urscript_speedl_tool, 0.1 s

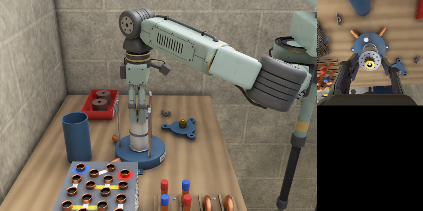R -52 422 807, 0 100 0, 9 0 100, 62. Base. Camera 568, 0 45 89, 100 0 0

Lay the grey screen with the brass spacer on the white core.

speedl(in_tool([0.000, 0.000, 0.000, 0.00, 0.00, 0.00]), a=5)
rq_move(101)
set_base([0.000, 0.000, 0.00])
